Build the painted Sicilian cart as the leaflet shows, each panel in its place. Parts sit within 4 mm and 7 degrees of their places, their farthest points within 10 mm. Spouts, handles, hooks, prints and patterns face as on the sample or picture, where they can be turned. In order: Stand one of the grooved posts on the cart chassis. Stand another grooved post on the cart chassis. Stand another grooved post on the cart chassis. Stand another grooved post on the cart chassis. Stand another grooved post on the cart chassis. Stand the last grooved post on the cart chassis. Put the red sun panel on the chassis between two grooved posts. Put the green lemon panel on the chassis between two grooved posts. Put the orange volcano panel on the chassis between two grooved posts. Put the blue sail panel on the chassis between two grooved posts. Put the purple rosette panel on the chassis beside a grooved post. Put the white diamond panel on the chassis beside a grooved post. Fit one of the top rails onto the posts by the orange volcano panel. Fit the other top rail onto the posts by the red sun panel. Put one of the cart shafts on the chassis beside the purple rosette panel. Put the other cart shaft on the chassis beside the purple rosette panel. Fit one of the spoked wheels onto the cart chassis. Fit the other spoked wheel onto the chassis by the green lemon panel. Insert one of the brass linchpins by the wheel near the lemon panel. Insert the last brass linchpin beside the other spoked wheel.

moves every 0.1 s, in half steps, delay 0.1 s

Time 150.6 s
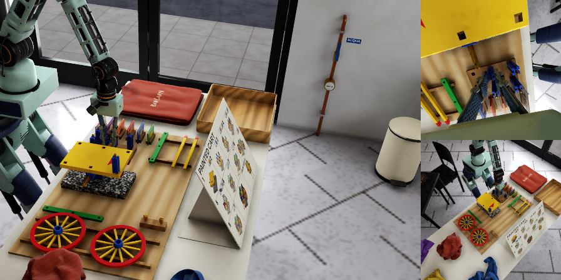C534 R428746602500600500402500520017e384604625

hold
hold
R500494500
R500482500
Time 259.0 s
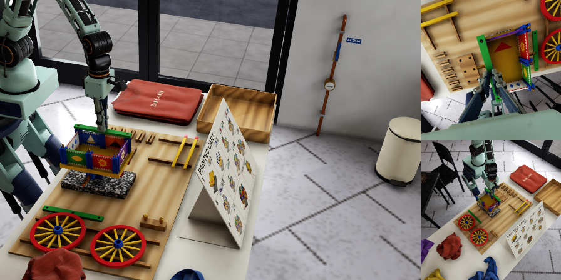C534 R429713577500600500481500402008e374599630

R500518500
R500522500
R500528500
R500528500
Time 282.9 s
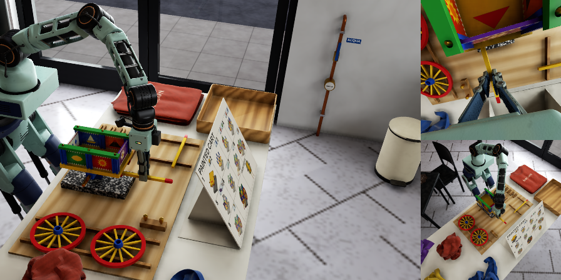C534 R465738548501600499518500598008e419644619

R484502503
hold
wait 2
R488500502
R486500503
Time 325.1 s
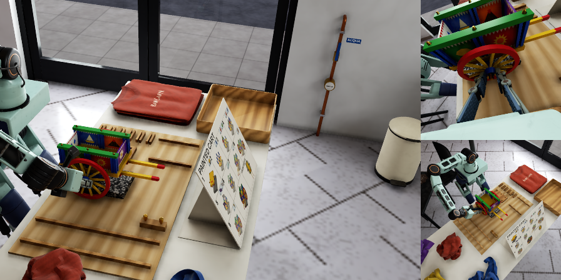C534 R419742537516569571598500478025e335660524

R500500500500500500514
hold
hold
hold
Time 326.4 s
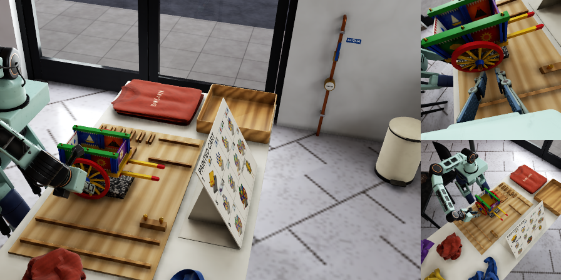C534 R428737524513580558598500479025e350653526

R616518480448500510500e611462537
R618520479446500511500
R615520478448498510500
R602520483454498508500
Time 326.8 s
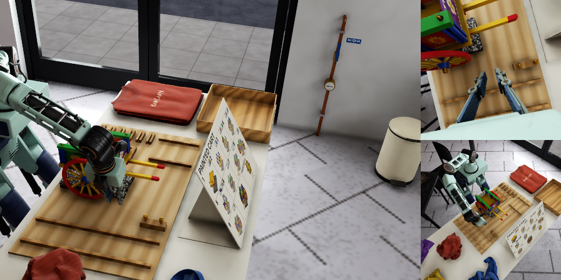C534 R449741520505595529598501480025e368649533

R580522486463500505500
R552518490475500502500e545518520
R525514493485500501500
R509510497
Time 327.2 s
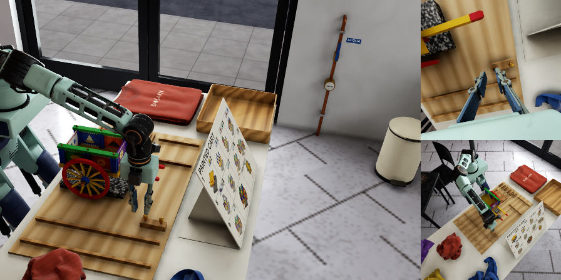C534 R467745517500600504598501481025e386651541

R502504499
hold
hold
hold
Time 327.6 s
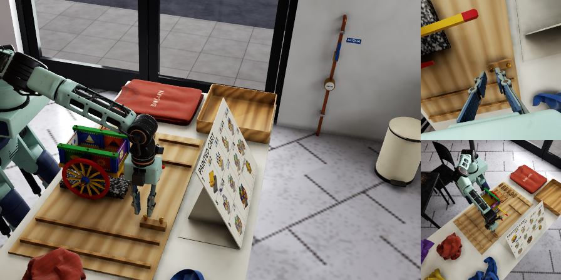C534 R468746516500600501598500481025e387652541

hold
R502502499
R502506499
R504512501
R504518501
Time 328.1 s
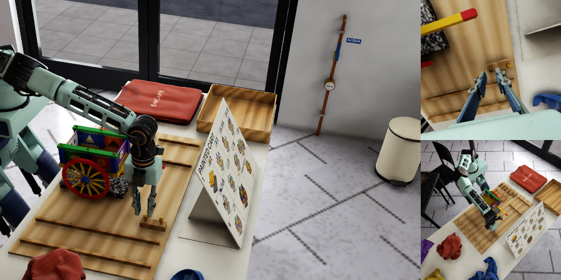C534 R468747516500600501598500481025e388652541

R502522499
R500522500
R500516500
R500510500
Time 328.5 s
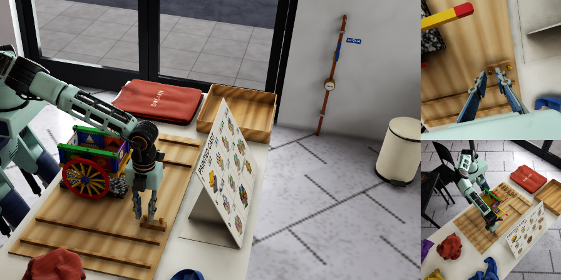C534 R469751516500600501598500481025e389655540

R500504500
hold
R500500500500500500474
hold
hold
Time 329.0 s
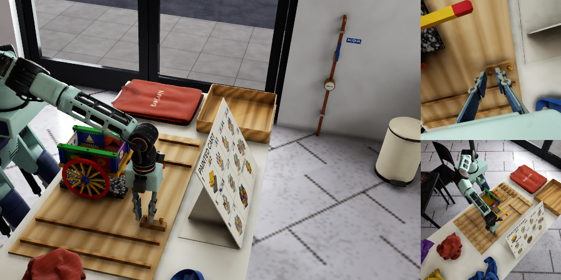C534 R469752516500600501598500481022e389655540

hold
hold
hold
hold
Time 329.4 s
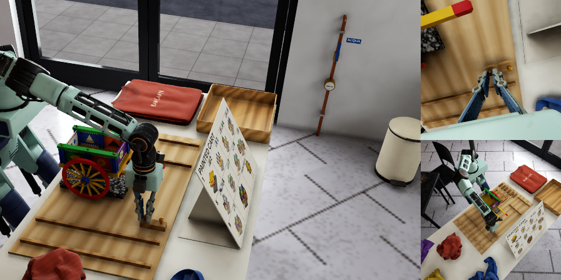C534 R469752516500600501598500481011e389655540

R500496500
R500488500
R500476500
R496466501
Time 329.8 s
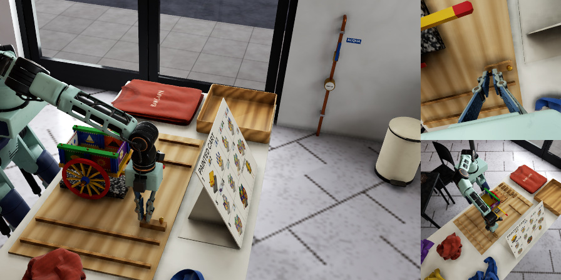C534 R469751516500600501598500481011e388655540

R481454507
R465448515
R440448523
R422452532e425420503
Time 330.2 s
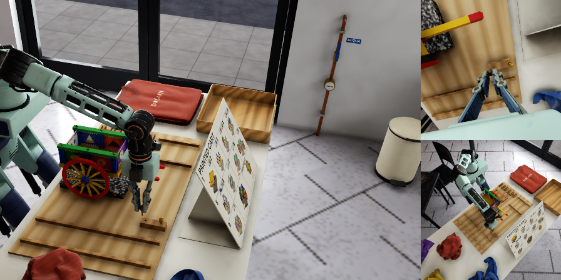C534 R464741518500600500598500481011e380643540

R408456535
R401460538
R399462538
R400462540
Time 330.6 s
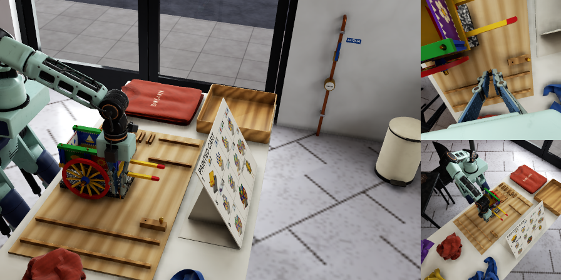C534 R444731526501600500598499481011e361626543

R404464541e420434539
R413470537
R429478532
R449488524
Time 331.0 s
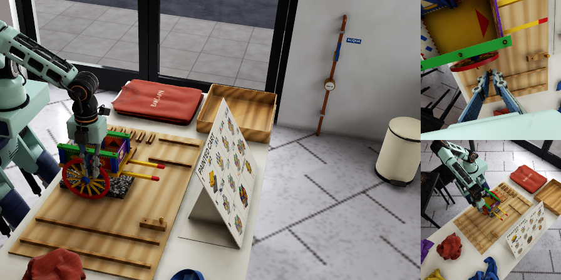C534 R426725533501600500598499481011e348616550

R474498516
R491502510
R499504504500500500500
hold
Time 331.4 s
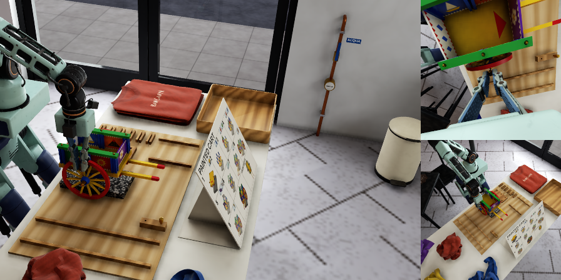C534 R419724537500600501598500481011e343612554

hold
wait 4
R500506500
R500516500
R500524500
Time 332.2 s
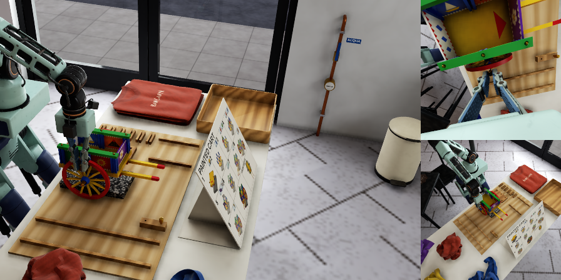C534 R419725537501600501598500481011e343613553

R499528503
R501524502
R500518500
R500512500
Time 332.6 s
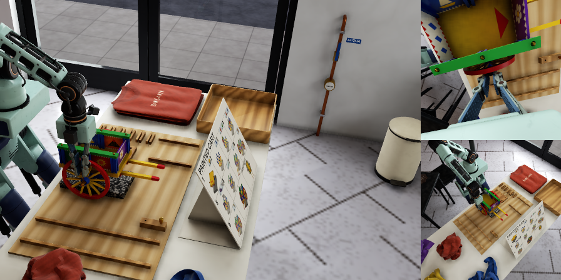C534 R419730538500600501598500481011e344614551

R500506500
R500502500
hold
hold
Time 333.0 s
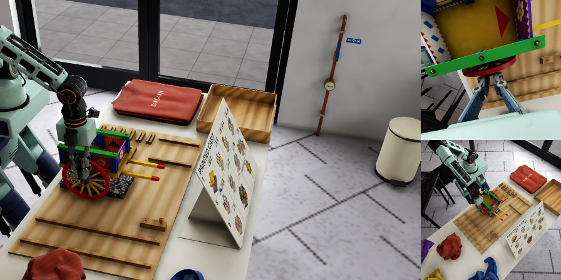C534 R419731538500600501598500481011e345615550

R500502500
R500506500
R502512499
R502514499
R502512499
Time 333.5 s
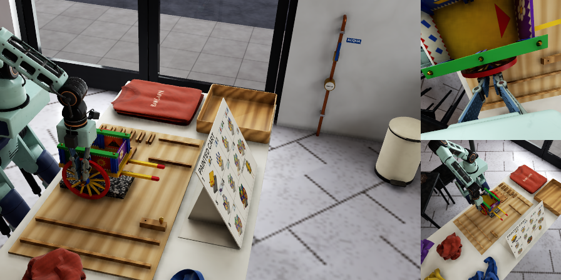C534 R419733538500600501598500481011e345616550

R500508500
R500504500
R500502500500500500510
R502502499500500500505
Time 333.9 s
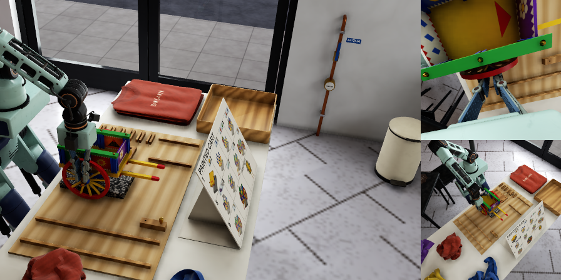C534 R419735538500600501598500481011e346617549

hold
R500500500
hold
R500496500
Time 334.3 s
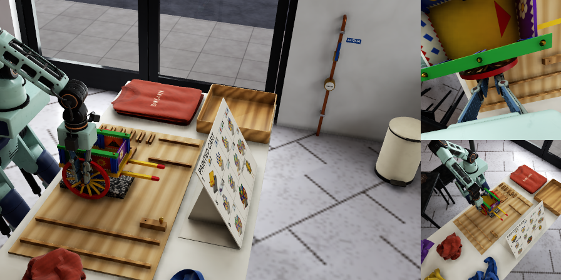C534 R419735537500600501598500481016e346617549

R500492500e501492510
R498490501e501490510
R498490501e498494505
R496494501
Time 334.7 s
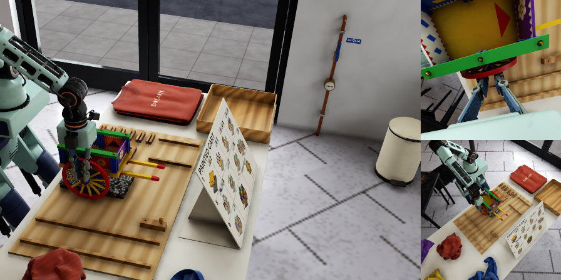C534 R419733538500600501598500481016e346615550

R496498501
R496500501
hold
hold
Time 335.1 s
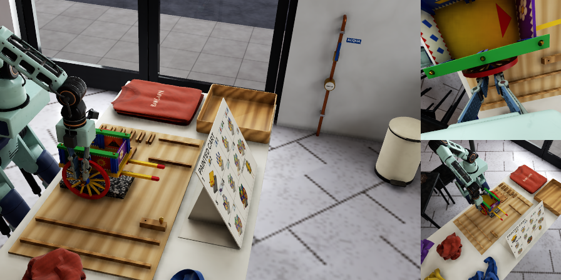C534 R418733538500600501598500481016e345615551

hold
hold
R500500500500500500510
hold
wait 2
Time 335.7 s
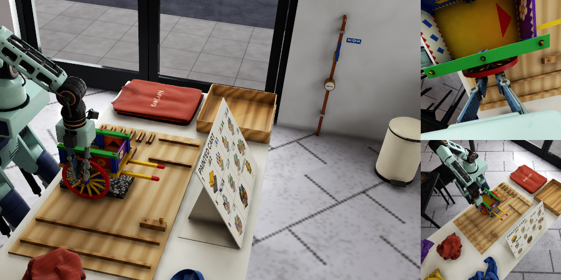C534 R418733538500600501598500481026e345615550

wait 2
R501494496500502500500
R506488492500506500500
R520482480500516500500
R537482466500530500500
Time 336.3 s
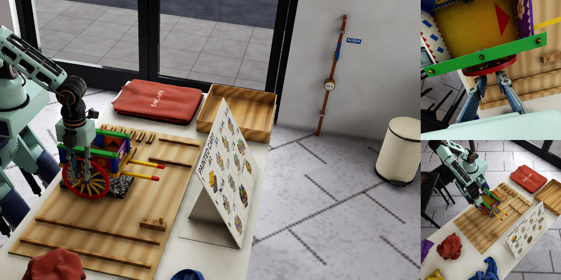C534 R419731537500600501598500479026e345615551

R558486449500546500500
R576490439500558500500
R586496437500566500500
R591502440500570500500e576554475
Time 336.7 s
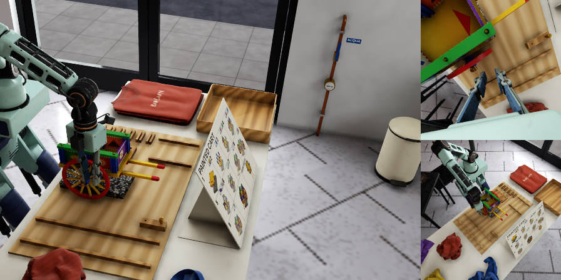C534 R433728525500600501583501444026e358622546

R593512452500568500500e575568471
R595522464497568499500e576574475
R601534481497572499500e581578484
R604542493497572499500e585584495
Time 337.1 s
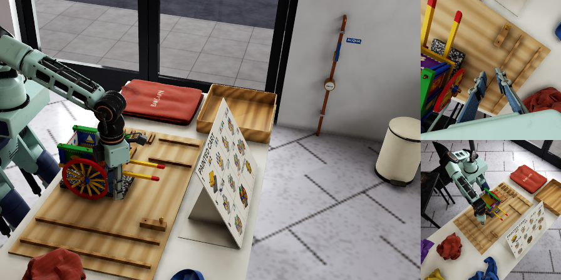C534 R450731516499600502550502413026e371634542

R601546498497568499500e587584507
R596548500497564499500
R579544502497554499500
R558536501497538499500
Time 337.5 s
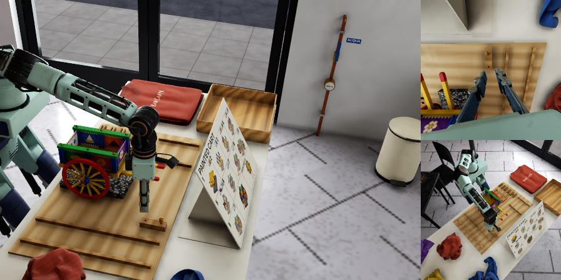C534 R471740515499600501500501400026e391652543

R533524499499522496500
R516516498499510498500
hold
R503502501
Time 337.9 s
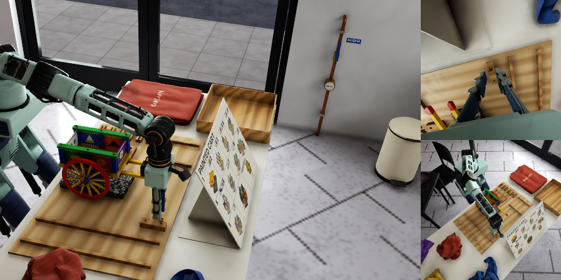C534 R480746515500600501480501402026e400661547

hold
hold
hold
R500502500
R500506500
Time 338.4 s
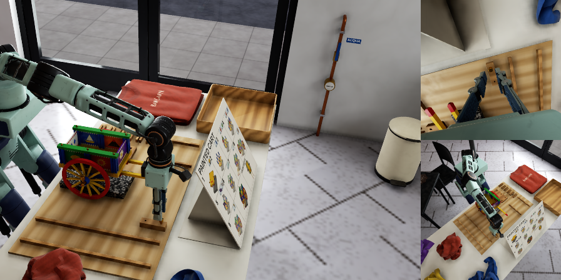C534 R480747515500600501480501402026e400661547

R502514499
R502520499
R502522499
R502520499
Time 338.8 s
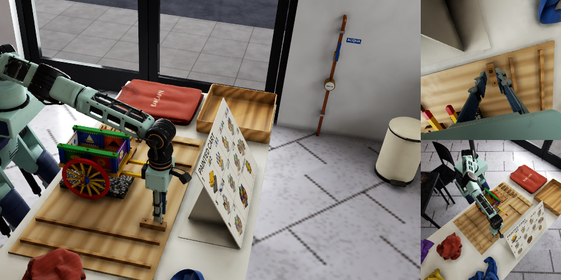C534 R480750515500600501481501402026e400663547

R502514499
R500510500500500500474
hold
hold
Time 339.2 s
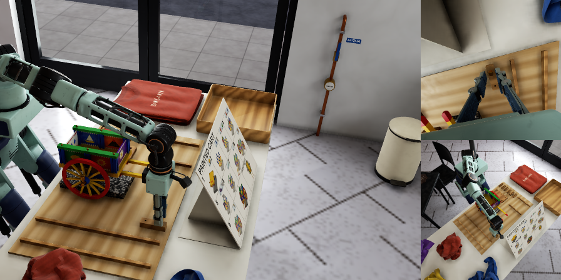C534 R480753515500600501481501402023e401665547

hold
hold
hold
hold
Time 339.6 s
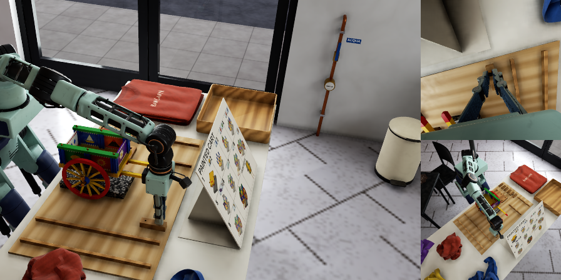C534 R480753515500600501480501402011e401665547

R500496500
R500490500
R500476500
R501462502
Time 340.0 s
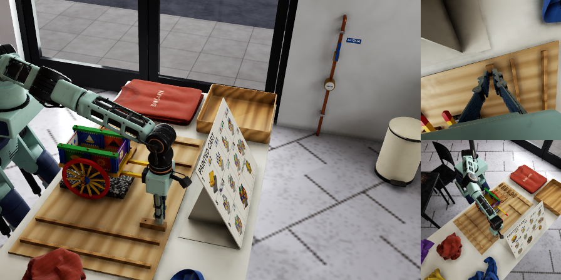C534 R480752515500600501481501402011e401664547

R500446513500506500500
R498436530500514500500
R494436555500524500500e475440501
R494440579500534500500e474436505
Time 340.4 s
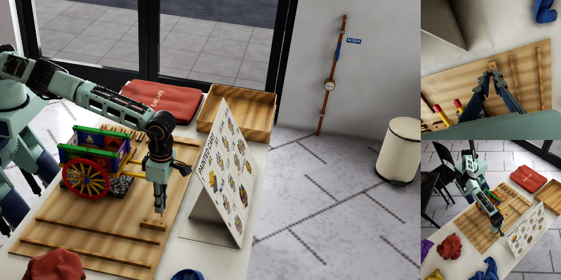C534 R480741518500600501476501403011e399657548

R493448594501540502500e476440511
R493452606501544502500e477446513
R491456607503546501500
R491456607503548501500
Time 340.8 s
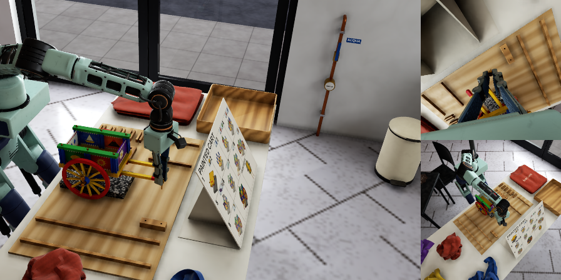C534 R479729538500600499449500414011e393643549

R492456609502548499500
R487458607502546499500
R472464599503548501500
R455474588503548501500
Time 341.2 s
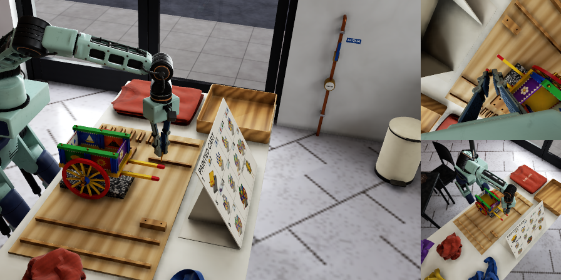C534 R477720561500600500423500437011e390631557

R432484577500546500500
R415492566501546502500e441428538
R403496562503548501500
R400498559503548501500
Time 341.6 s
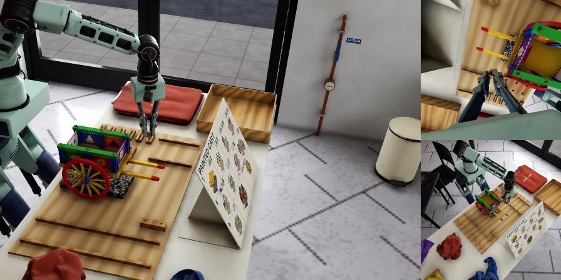C534 R463716578500600500406500467011e381616565

R399500557503546501500
R403502556501544502500
R413514542501540502500
R428524526501534502500
